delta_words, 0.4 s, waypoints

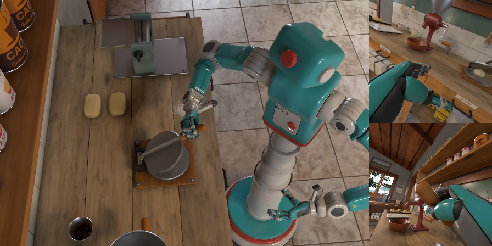R 21 1039 628, 29 21 -93, -51 -80 -34, 0, tips 9 30 80, 14 44 82, 2 36 84, -8 41 79, -19 46 72. L 255 1147 461, -77 25 59, 60 -2 80, 63, tips 10 8 81, 14 -69 82, 3 -70 83, -8 -70 80, -19 -69 68. Camera 1221, -1 84 54, 100 2 0

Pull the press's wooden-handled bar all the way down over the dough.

R right 26 down 42 away 4 tipaway 4 ccw 1 tipleft 12 close 1t505523487i499499500m502481490r500499500l502494499 L right 0 tipaway 0
